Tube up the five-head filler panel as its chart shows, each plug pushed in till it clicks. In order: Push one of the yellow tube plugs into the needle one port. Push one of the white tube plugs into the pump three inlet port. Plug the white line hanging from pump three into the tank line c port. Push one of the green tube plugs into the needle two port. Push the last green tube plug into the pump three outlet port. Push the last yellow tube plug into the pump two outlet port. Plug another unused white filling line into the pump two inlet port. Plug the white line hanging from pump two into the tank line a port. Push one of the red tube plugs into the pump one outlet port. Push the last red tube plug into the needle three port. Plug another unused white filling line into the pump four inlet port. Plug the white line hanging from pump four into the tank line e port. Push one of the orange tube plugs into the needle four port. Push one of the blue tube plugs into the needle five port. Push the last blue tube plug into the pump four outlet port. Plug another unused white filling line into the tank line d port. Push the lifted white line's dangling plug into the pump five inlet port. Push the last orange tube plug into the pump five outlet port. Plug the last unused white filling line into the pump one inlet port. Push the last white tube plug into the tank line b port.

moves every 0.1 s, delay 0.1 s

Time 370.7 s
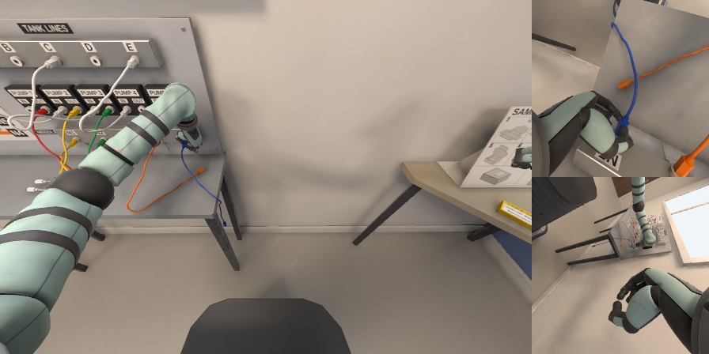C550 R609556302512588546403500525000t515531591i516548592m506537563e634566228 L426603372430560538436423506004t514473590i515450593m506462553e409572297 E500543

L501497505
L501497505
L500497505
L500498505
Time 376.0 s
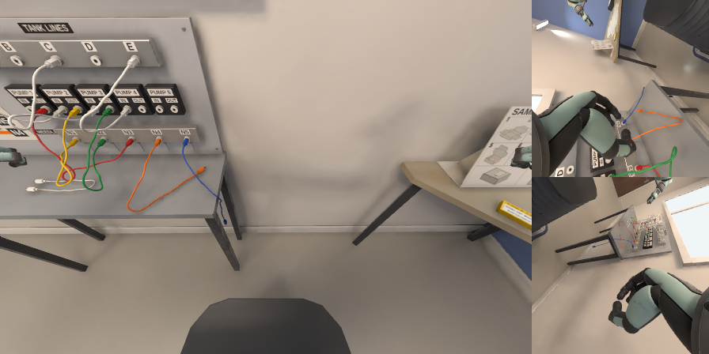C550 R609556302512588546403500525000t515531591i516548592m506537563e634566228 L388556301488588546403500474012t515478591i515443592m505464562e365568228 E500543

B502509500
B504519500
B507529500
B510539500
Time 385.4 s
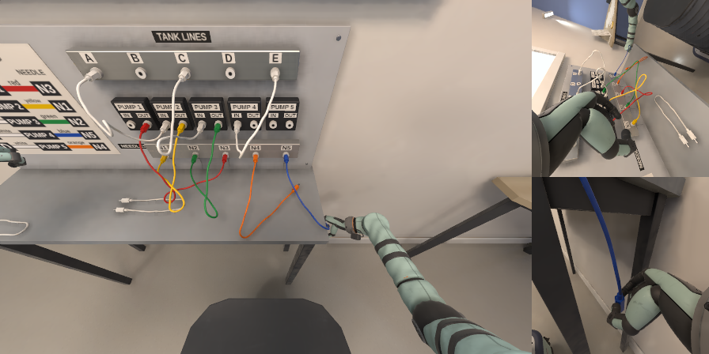C550 R555671323445578469448498586004t515527591i515549592m506538552e594618247 L388556301488588546403500474012t515478591i515443592m505464562e365568228 E500543

R514451500508491494500
R511450500508491494500
R508449500509491494500e520486501
R505449499510490494500e518485503
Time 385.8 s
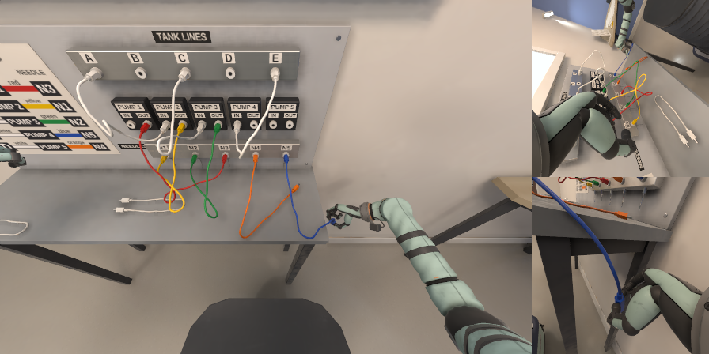C550 R561650323458586473438493578004t515527591i515549592m506538552e604611246 L388556301488588546403500474012t515478591i515443592m505464562e365568228 E500543

R502449498510490494500e518483505
R499448498511490494500e517483507
R495449498511490495500e514483509
R491450498512490495500e512483512
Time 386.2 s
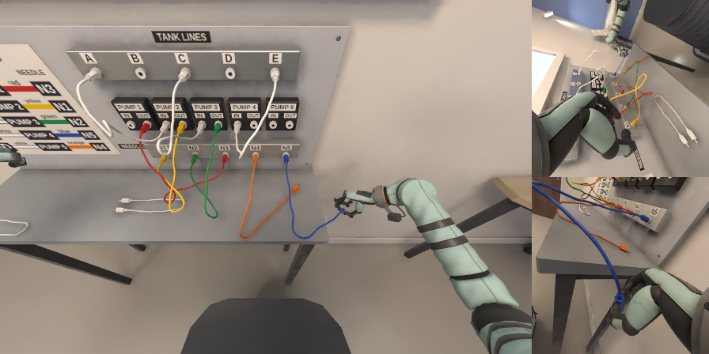C550 R561629323470594483426488566004t515527591i515549592m506538552e611604249 L388556301488588546403500474012t515478591i515443592m505464562e365568228 E500543

R488450498512490496500e510483514
R485451498513490496500e508484516
R482453497513490497500e505485518
R479454497513491497500e502486520
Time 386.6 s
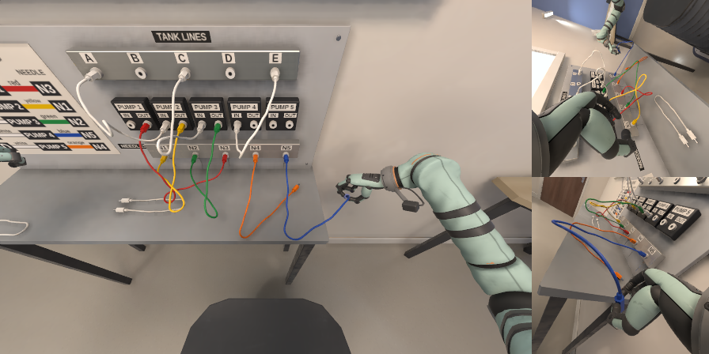C550 R556607323479598498416483552004t515527591i515549592m506538552e615597255 L388556301488588546403500474012t515478591i515443592m505464562e365568228 E500543

R477456497513491498500e499486522
R476457497513491499500e497486524
R473458498513492499500e493487527
R469461499513492499500e489488530
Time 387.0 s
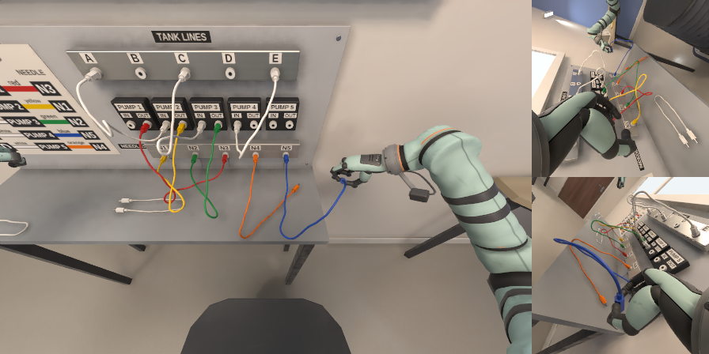C550 R545588323482597515409477536004t515527591i515549592m506538552e614590266 L388556301488588546403500474012t515478591i515443592m505464562e365568228 E500543

R465466500512492500500e484491531
R461471501512492501500e478494532
R457478503512493502500e472499530
R455487505511494502500e466505528
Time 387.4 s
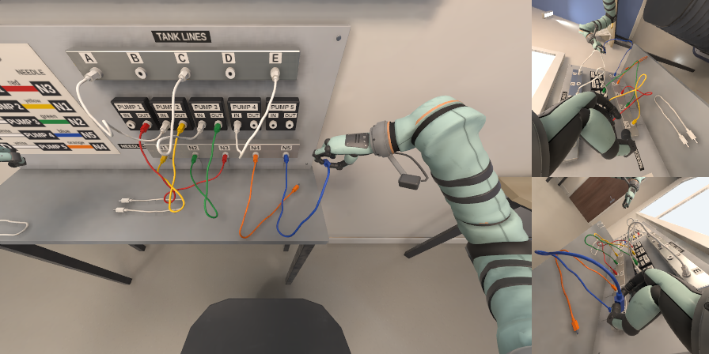C550 R529575324480593531406473520004t515527591i515549592m506538552e605587280 L388556301488588546404500474012t515478591i515443592m505464562e366568228 E500543

R454496507511494502500e462512523
R454502510510494502500e459515518
R455504515509495502500e458515514
R460504522509496503500e459513510
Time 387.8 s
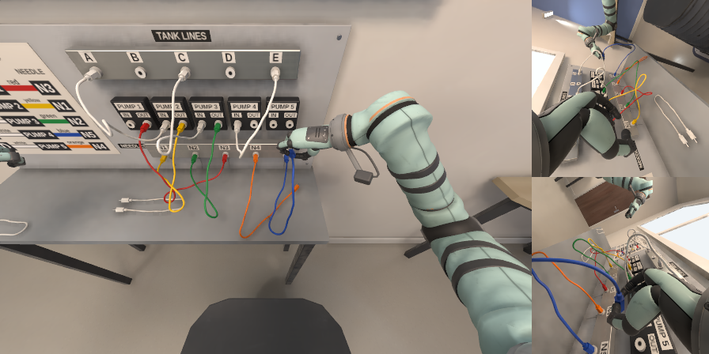C550 R508573328475587542405469507004t515527591i515549592m506538552e588591289 L388556301488588546404500474012t515478591i515443592m505464562e366568228 E500543

R472503532508496503500e466509508
R483502538506497502500e473503508
R485501534504499501500
R484500524502500501500
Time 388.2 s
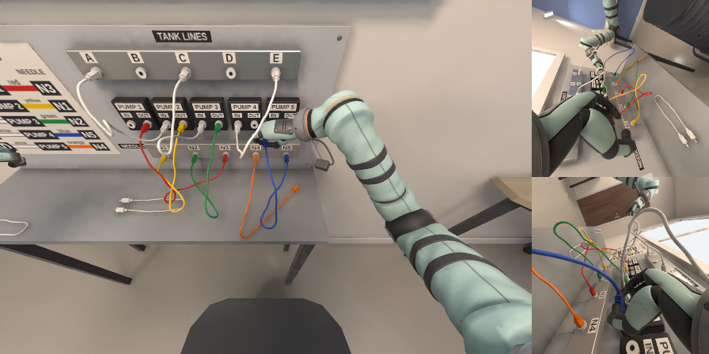C550 R496575343470582549406466499004t515527591i515549592m506538552e575592293 L389556301488588546404500474012t515478591i515443592m505464562e366568228 E500543

R487499512
R492499504
R497500500
R500499499
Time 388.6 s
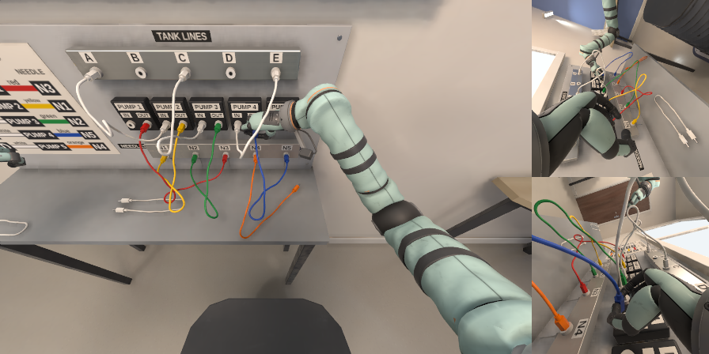C550 R490575348469581550406466498004t515527591i515549592m506538552e571591294 L389556301488588546403500474012t515478591i515443592m505464562e366568228 E500543

hold
hold
hold
hold
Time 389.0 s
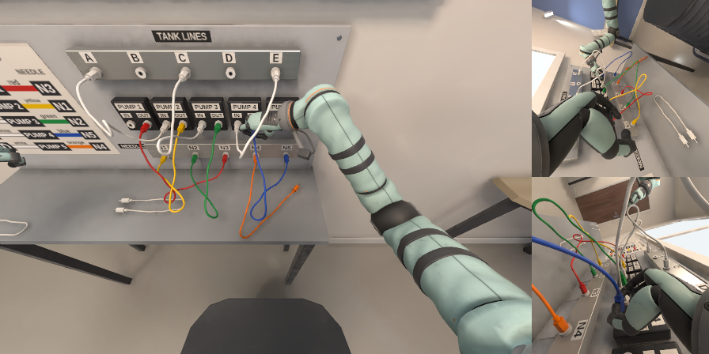C550 R490575348469581550406465498004t515527591i515549592m506538552e571591294 L389556301488588546403500474012t515478591i515443592m505464562e366568228 E500543

R502499499
hold
hold
hold
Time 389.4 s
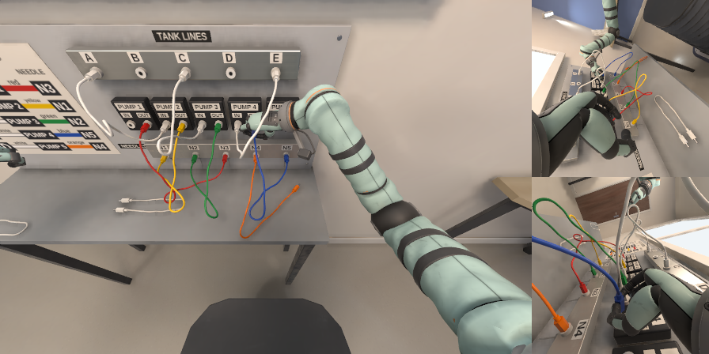C550 R490575348469581550406465498004t515527591i515549592m506538552e571591294 L389556301488588546403500474012t515478591i515443592m505464562e366568228 E500543

hold
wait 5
R502494502
R502490505
R502493505
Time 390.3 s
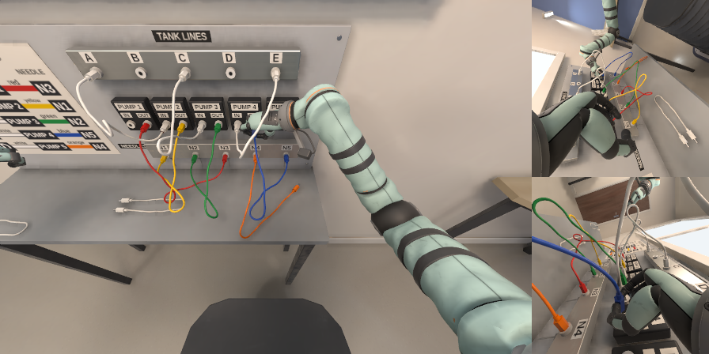C550 R490574349469581550406465498004t515527591i515549592m506538552e571590295 L389556301488588546403500474012t515478591i515443592m505464562e366568228 E500543

R501497505
R501499504
R501499502
R501500501
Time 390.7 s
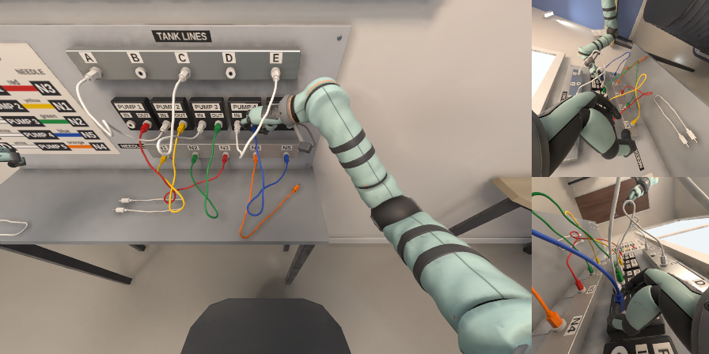C550 R490573351469581550406465498004t515527591i515549592m506538552e570589296 L389556301488588546403500474012t515478591i515443592m505464562e366568228 E500543

R500500501
R500501501
R500502501
R500501501
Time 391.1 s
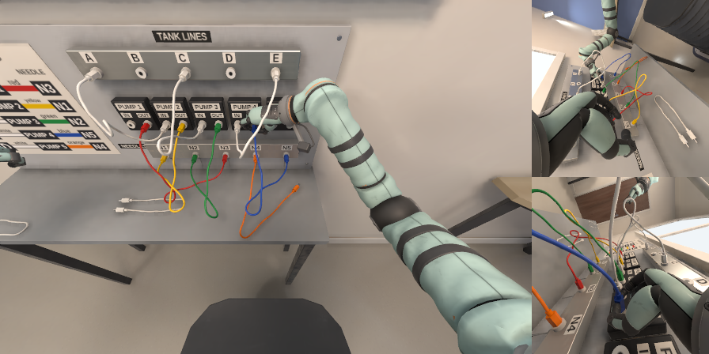C550 R490574352469581550406465498004t515527590i515549592m506538552e570589296 L389556301488588546403500474012t515478591i515443592m505464562e366568228 E500543

R501500502
R501500502
hold
hold
